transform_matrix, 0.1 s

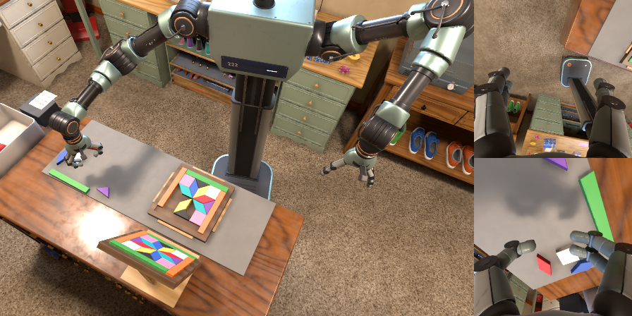R 405 -600 985, -1 0 -100, 72 -70 -1, 47, tips 0 -33 129, 12 31 131, -12 32 131. L 411 361 1227, 0 0 -100, 0 -100 0, 126, tips 0 75 145, 12 -74 147, -12 -74 147. Base. Camera 966 54 2084, -54 -5 -84, -18 98 6
right matrix: 0.698 0.716 -0.008 0.405 0.716 -0.698 0.003 -0.600 -0.004 -0.008 -1.000 0.985; gripper: 0.047; thumb: 0.000 -0.033 0.129; index: 0.012 0.031 0.131; middle: -0.012 0.032 0.131
left matrix: 1.000 0.000 -0.002 0.411 0.000 -1.000 0.000 0.361 -0.002 0.000 -1.000 1.227; gripper: 0.126; thumb: 0.000 0.075 0.145; index: 0.012 -0.074 0.147; middle: -0.012 -0.074 0.147
base: 0.000 0.000 0.000

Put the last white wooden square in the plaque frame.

right matrix: 0.516 0.856 -0.002 0.386 0.856 -0.516 -0.003 -0.652 -0.004 0.000 -1.000 0.973
left matrix: 1.000 0.000 -0.001 0.411 0.000 -1.000 0.000 0.361 -0.001 0.000 -1.000 1.227
